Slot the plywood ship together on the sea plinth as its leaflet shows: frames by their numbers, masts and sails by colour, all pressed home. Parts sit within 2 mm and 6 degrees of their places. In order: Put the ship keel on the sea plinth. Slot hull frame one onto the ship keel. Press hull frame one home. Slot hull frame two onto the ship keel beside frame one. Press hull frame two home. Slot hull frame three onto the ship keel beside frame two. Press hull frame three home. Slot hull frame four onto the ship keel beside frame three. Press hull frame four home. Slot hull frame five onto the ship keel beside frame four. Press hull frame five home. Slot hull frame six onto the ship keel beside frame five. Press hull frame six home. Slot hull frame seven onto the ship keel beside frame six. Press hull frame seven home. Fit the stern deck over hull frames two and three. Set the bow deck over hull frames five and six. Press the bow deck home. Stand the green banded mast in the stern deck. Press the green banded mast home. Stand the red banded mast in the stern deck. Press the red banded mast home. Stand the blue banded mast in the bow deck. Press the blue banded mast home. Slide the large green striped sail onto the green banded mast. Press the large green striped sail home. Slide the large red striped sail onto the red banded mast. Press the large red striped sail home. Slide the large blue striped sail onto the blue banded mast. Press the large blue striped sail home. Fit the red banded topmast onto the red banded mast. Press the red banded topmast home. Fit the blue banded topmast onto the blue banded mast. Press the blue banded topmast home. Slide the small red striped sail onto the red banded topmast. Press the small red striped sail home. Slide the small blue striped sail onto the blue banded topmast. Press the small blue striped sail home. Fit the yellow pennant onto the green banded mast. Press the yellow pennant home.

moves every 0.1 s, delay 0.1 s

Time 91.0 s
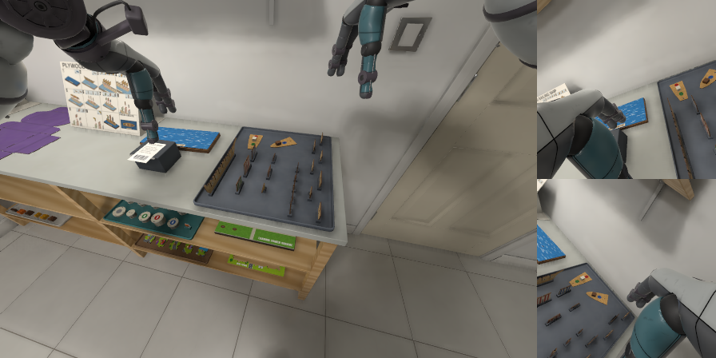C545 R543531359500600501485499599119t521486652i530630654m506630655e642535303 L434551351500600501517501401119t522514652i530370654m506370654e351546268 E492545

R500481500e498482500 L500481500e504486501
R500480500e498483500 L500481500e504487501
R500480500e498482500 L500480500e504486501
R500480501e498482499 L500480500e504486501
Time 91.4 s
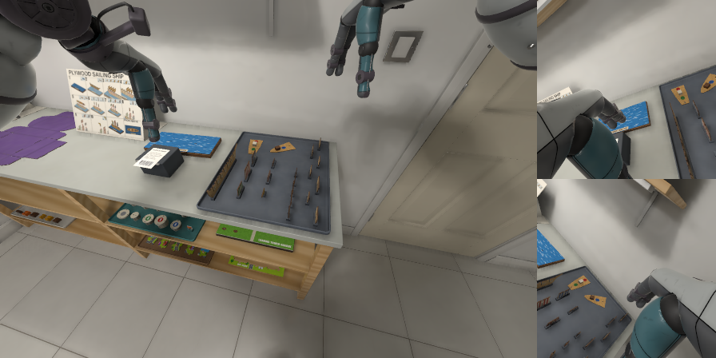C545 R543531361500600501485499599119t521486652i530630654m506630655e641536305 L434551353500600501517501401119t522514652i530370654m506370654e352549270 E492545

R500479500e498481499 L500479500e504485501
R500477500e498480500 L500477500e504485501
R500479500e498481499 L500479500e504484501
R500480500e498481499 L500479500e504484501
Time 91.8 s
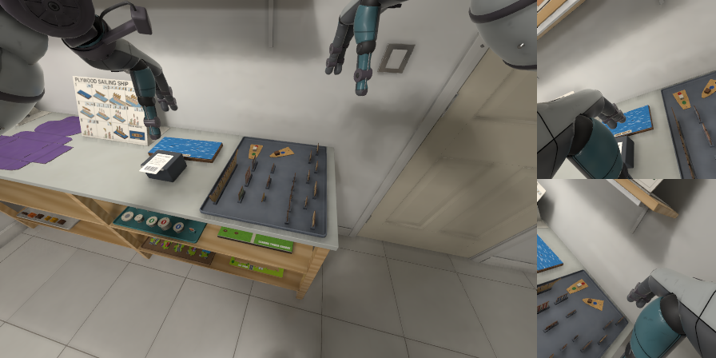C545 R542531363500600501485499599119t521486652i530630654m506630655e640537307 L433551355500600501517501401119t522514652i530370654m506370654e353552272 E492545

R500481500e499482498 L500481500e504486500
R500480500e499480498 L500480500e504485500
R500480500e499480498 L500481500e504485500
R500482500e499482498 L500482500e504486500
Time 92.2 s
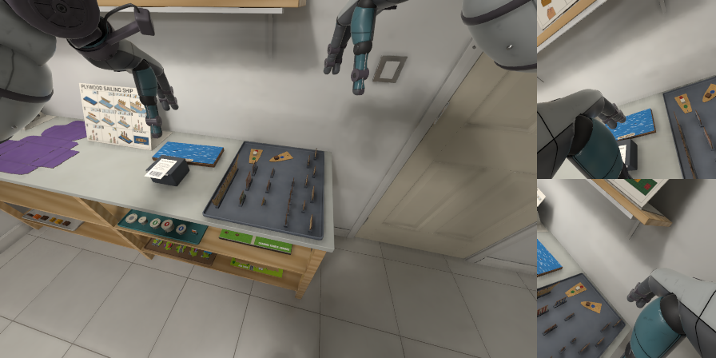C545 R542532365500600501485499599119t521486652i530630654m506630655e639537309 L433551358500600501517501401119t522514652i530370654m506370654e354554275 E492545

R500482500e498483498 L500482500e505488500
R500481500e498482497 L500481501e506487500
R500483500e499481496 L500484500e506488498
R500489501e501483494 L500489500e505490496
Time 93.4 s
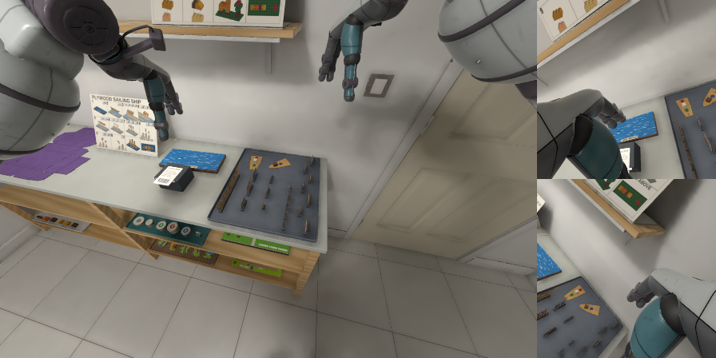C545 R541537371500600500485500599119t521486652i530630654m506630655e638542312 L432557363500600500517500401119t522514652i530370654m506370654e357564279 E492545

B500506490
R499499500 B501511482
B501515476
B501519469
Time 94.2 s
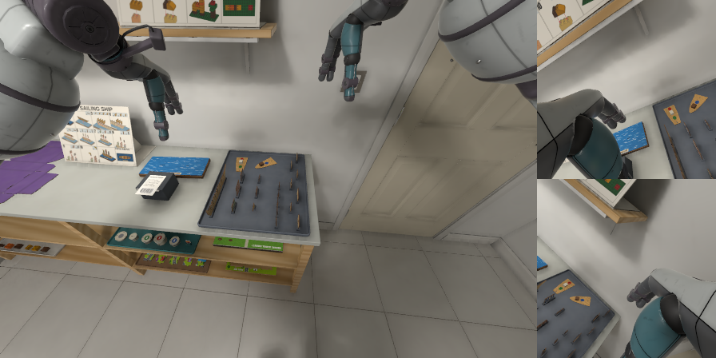C545 R541537371500600500485500599119t521486652i530630654m506630655e638542312 L432557363500600500517500401119t522514652i530370654m506370654e357564279 E492545

B503534445
B503536442
B503538439
B504539436
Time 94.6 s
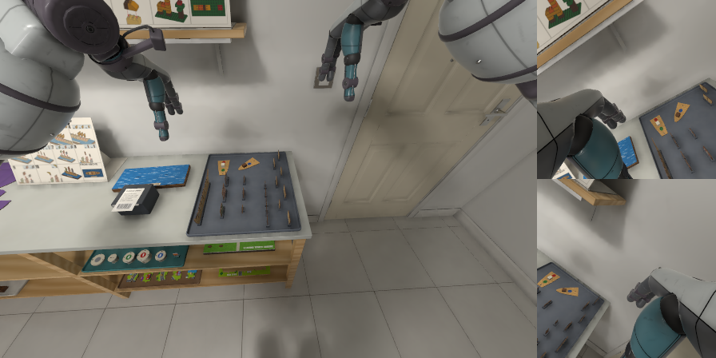C545 R541537371500600500485500599119t521486652i530630654m506630655e638542312 L432557363500600500517500401119t522514652i530370654m506370654e357564279 E492545

B504540435
B504540434
B504540435
B504540436
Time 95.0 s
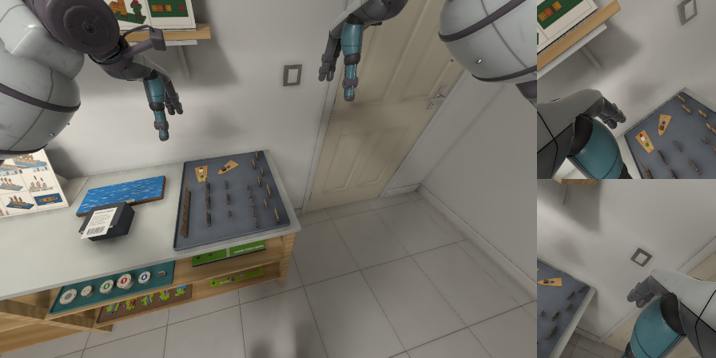C545 R541537371500600500485500599119t521486652i530630654m506630655e638542311 L432557363500600500517500401119t522514652i530370654m506370654e357564279 E492545

B503539437
B503537439
B503535442
B503533446
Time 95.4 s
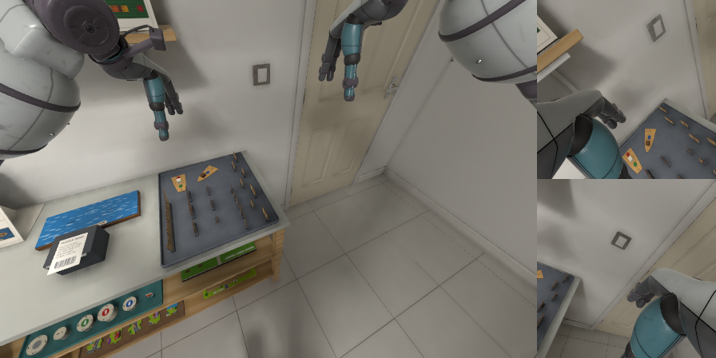C545 R541537371500600500485500599119t521486652i530630654m506630655e638542312 L432557363500600500517500401119t522514652i530370654m506370654e358564280 E492545

B503531450
B502528455
B502525460
B501521466
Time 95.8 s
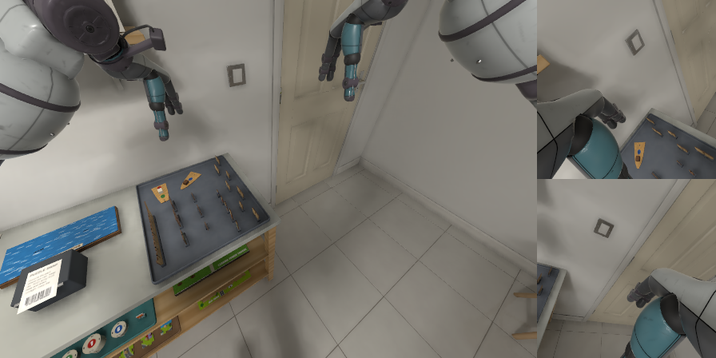C545 R541537371500600500485500599119t521486652i530630654m506630655e638542311 L432557363500600500517500401119t522514652i530370654m506370654e358563279 E492545

B501517472
B501513479
B501509485
B500505492
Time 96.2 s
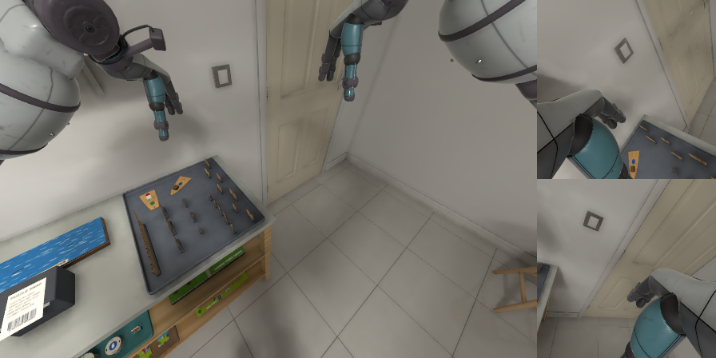C545 R541537371500600500485500599119t521486652i530630654m506630655e638542312 L432557363500600500517500401119t522514652i530370654m506370654e357564279 E492545

hold
hold
hold
hold
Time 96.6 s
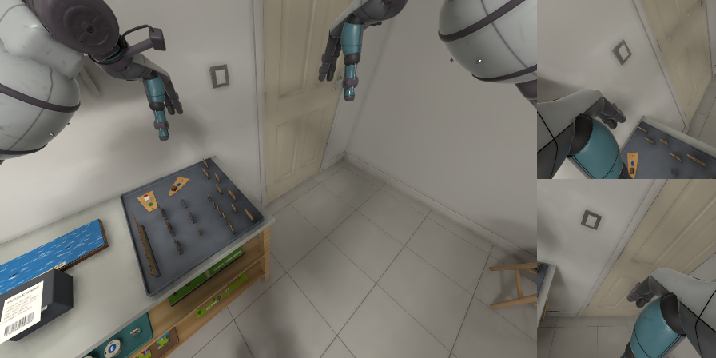C545 R541537371500600500485500599119t521486652i530630654m506630655e638542312 L432557363500600500517500401119t522514652i530370654m506370654e357564279 E492545

hold
hold
E508500
E530500
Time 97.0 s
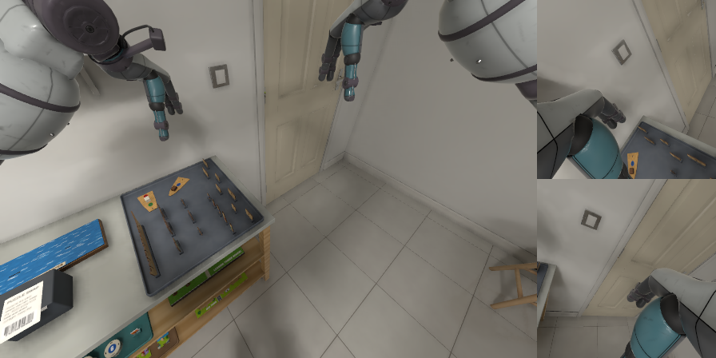C545 R542537371500600500485500599119t521486652i530630654m506630655e638542311 L433557363500600500516500401119t522514652i530370654m506370654e358564280 E492545

E562499
E597498
E625498
E640498
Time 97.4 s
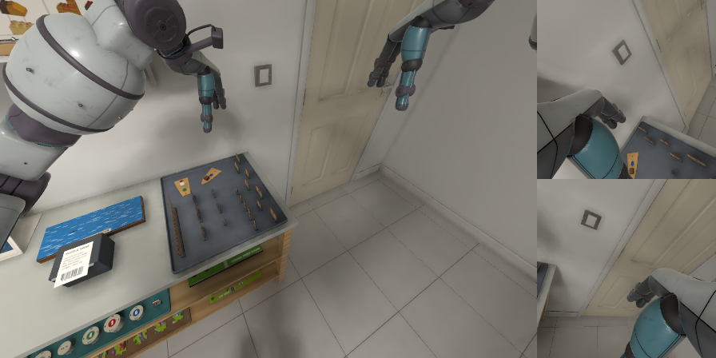C545 R576537356500600500511500599119t521486652i530630654m506630655e654542273 L469557376500600500491500400119t522514652i530370654m506370654e375564314 E506545

E640498
E625498
E597499
E560499
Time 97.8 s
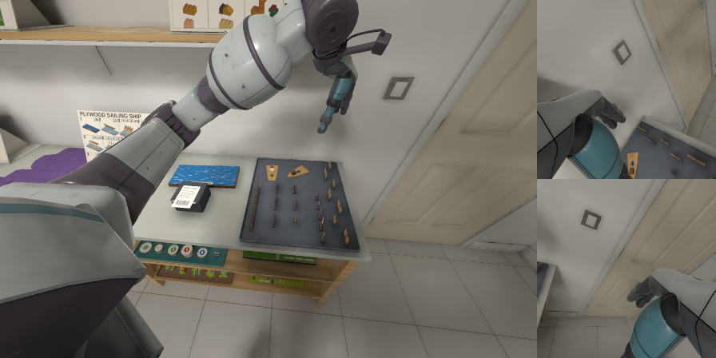C544 R634537290500600500566500575119t521486652i530630654m506630655e651542177 L559557368500600500435500424119t522514652i530370654m506370654e446564372 E542544

hold
hold
hold
hold
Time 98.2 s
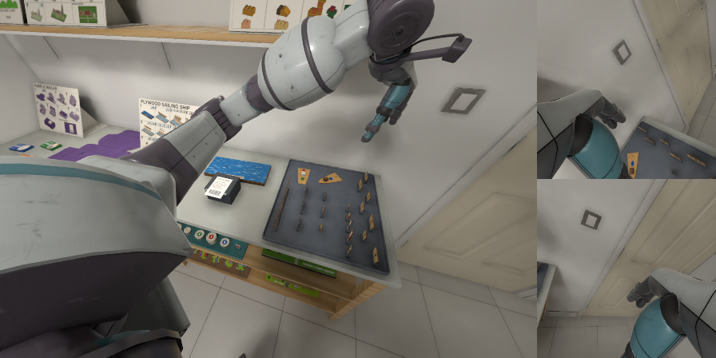C544 R640537276500600500573500568119t521486652i530630654m506630655e645542162 L573557361501600500428500431119t522514652i530370654m506370654e461564376 E548544

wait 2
L495504500t500499500i500501500m500502500e488495502
L490509501500501500500t500495501i500505501m500505500e481497502
L484515502500505501500t500492501i500508501m500508500e472503501
L481522502500511502500t500490501i500509501m500510500
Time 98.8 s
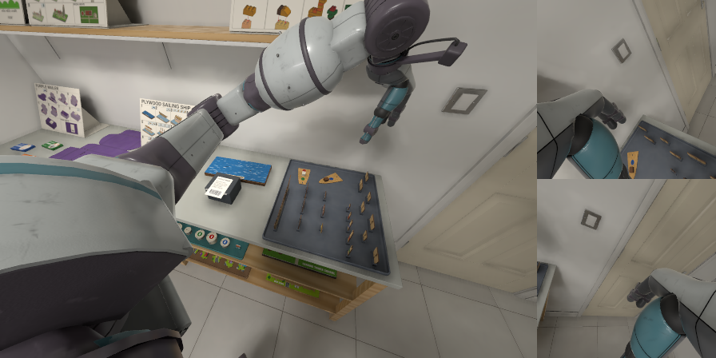C544 R640537275500600500573500568119t521486652i530630654m506630655e645542162 L570560361500600500427500432116t522510653i530374654m506373654e455563377 E548544

L477529503500515502500t500490500i500510500m500511500
L473537503500518502500t500490500i500510500m500511500
L469541504500518502500t499490500i500510500m500511500
L467543504500518503500t499490500i500510500m500510500
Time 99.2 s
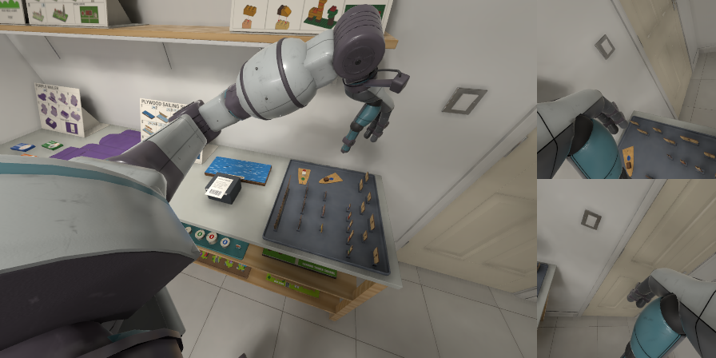C544 R640538275500600500573500568119t521486652i530630654m506630655e645542162 L560573362497600502414498450089t522497653i530388655m506387654e436568374 E548544

L466544503499518503500t500489500i500510500m500510500
L466545503499518503500t500489500i500510500m500511500
L466545504499518503500t500490500i500510500m500511500
L466545504498518503500t500491500i500511500m500511500e452490485
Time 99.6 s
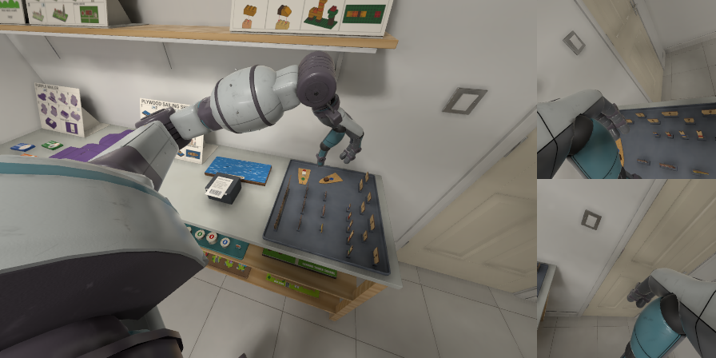C544 R640537275500600500573500568119t521486652i530630654m506630655e645542162 L546591364493600503404494474062t521484653i530401655m506401655e414569368 E548544

L467545504498517503500t500491500i500511500m500511500e456486486
L467545504498517503500t500491500i500511500m500511500e462487486
L467545503498518503500t500491500i500506500m500505500
L468543504498518503500t501500500m500501500
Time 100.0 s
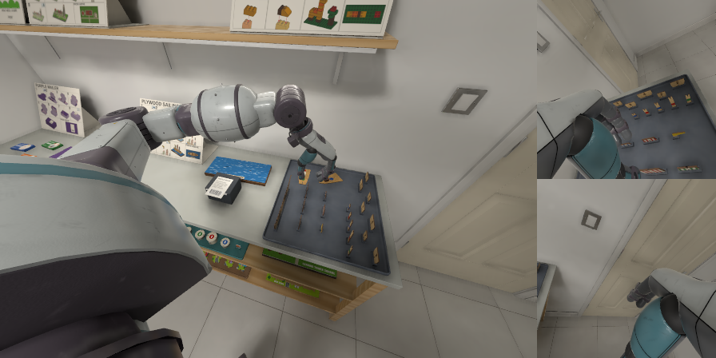C544 R640538276500600500573500568119t521486652i530630654m506630655e645542162 L533610365489599504401489499037t521473653i530415655m506415655e399564363 E548544

L471542503498518503500t501493498i500507498m500504499
L475539503498517503500t500499500i500502500m500502500
L479537502499513503500t500497500
L484536502499508502500t500497500i500502500m500501500
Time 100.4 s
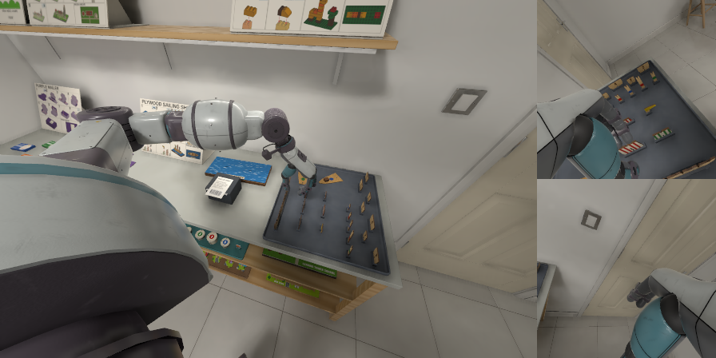C544 R640538276500600500573500568119t521486652i530630654m506630655e645542162 L521627366486599505404485524029t522468653i530419654m506418654e393563360 E548544

L489529501499504501500t501485496i500510497m500506498
L494521501t499499500i500499500m499500500
L498511500m500498501
Lt499507502
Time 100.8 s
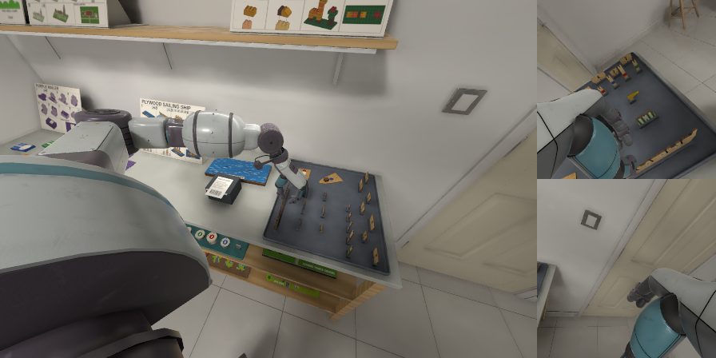C544 R640538276500600500573500568119t521486652i530630654m506630655e645542162 L517638366485599504406484529020t522462652i530422654m505420654e392564359 E548544

hold
hold
Lt499506500i500513498m500513497
Lm500514496
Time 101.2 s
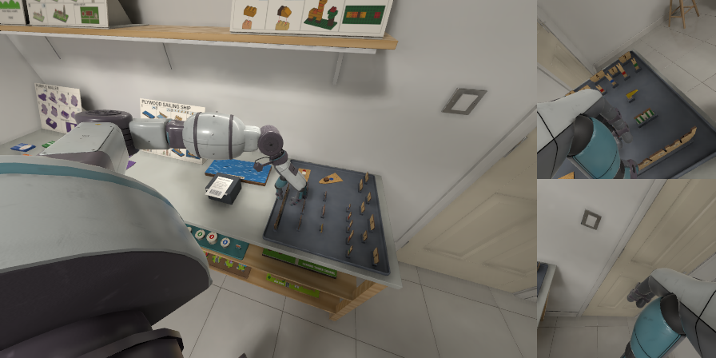C544 R640538276500600500573500568119t521486652i530630654m506630655e645542162 L517638366485599504406484529026t521467653i530421654m506421654e392564359 E548544

Lt500505500i500513497m500514495
Li500512496m501511496
hold
hold
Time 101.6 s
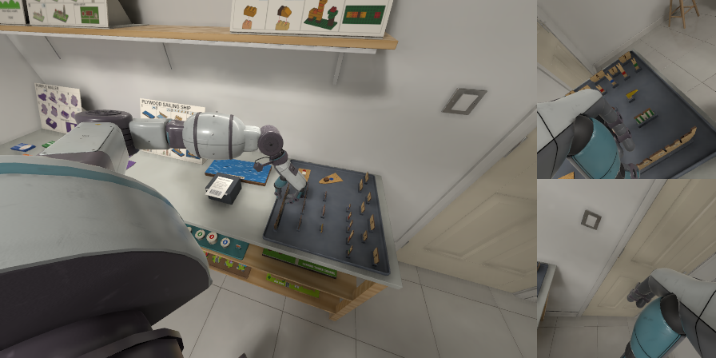C544 R640538276500600500573500568119t521486652i530630654m506630655e645542162 L517638366485599504406484529014t521472653i530439650m507438649e392564359 E548544

hold
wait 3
L500507503
L501513506501500500500
L501516507
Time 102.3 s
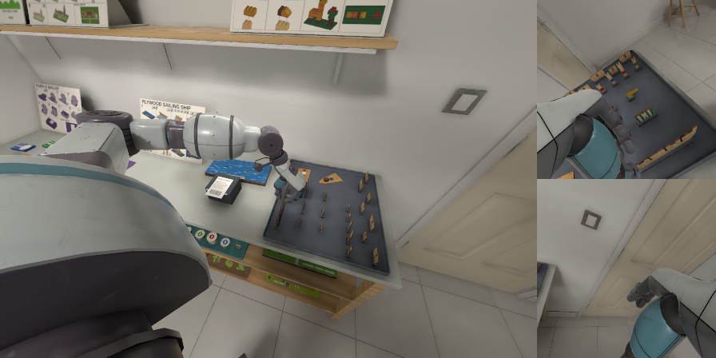C544 R640538276500600500573500568119t521486652i530630654m506630655e645542162 L517640368485599505406484529012t521472653i530440649m507439648e392565359 E548544

L501515505
L500514502
L499512501
L498508501
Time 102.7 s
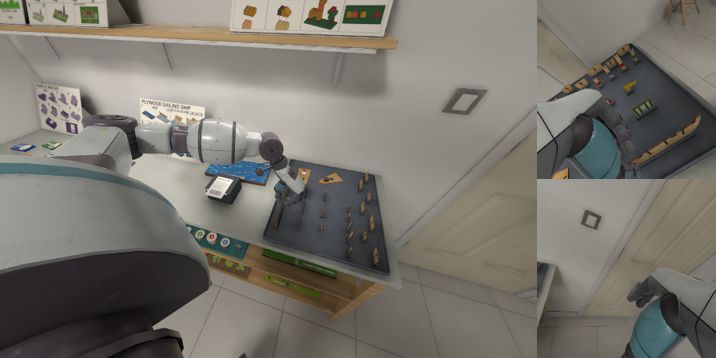C544 R640538276500600500573500568119t521486652i530630654m506630655e645542162 L517646369485599505406484529012t521472653i530440649m507439648e393568359 E548544

L497504501
hold
hold
hold
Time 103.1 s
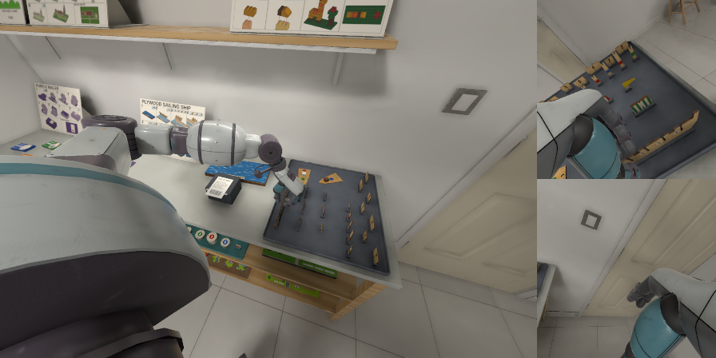C544 R640538276500600500573500568119t521486652i530630654m506630655e645542162 L516647369485599505406484529012t521472653i530440649m507439648e393568358 E548544

Lt499499501
Lt499497500
Lt499496500
Lt500495500
Lt500496500
Lt501495500
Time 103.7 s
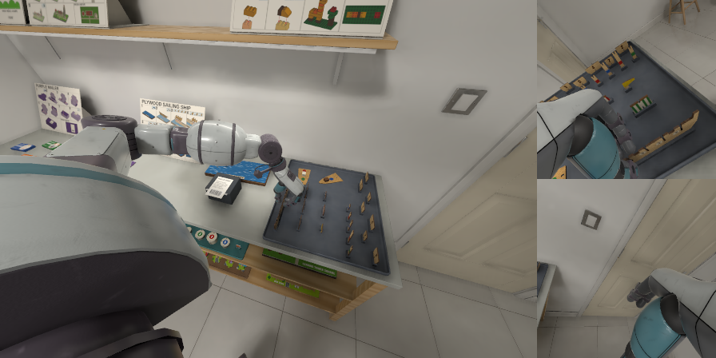C544 R640538276500600500573500568119t521486652i530630654m506630655e645542162 L516647369485599505406484529007t520467653i530440649m507439648e393568358 E548544

Lt501495499
Lt501495499
Lt501495499
hold
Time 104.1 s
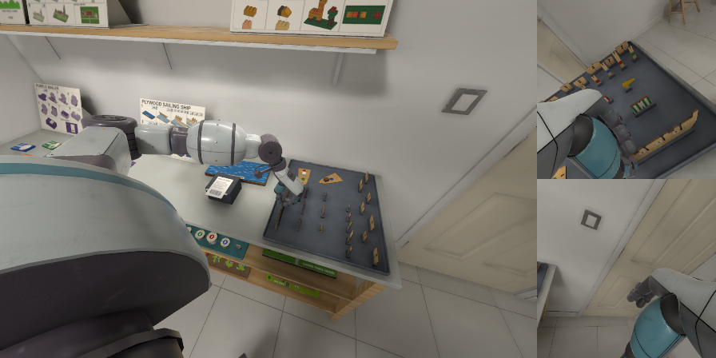C544 R640538276500600500573500568119t521486652i530630654m506630655e645542162 L516647369485599505406484529002t521462653i530440649m507439648e393567358 E548544

Li500501500
Lt500497500i500502500
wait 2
L500500500
L500496500i500501500
